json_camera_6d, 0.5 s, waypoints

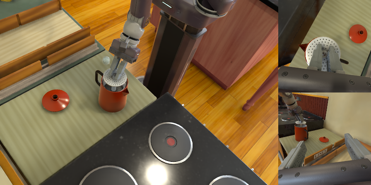R -258 -503 1094, -4 86 -51, -88 -27 -38, 94. L -89 -67 938, -39 83 39, -86 -48 16, 17. Base. Camera 930, 15 -56 -81
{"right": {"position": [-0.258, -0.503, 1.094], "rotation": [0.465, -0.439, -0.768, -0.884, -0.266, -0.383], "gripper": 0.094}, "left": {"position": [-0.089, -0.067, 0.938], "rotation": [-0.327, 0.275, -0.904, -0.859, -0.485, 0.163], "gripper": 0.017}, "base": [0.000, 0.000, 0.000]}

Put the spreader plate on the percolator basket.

{"right": {"position": [-0.258, -0.503, 1.094], "rotation": [0.466, -0.439, -0.768, -0.884, -0.266, -0.384], "gripper": 0.094}, "left": {"position": [-0.091, -0.060, 0.948], "rotation": [-0.327, 0.274, -0.904, -0.859, -0.486, 0.163], "gripper": 0.000}, "base": [0.000, 0.000, 0.000]}
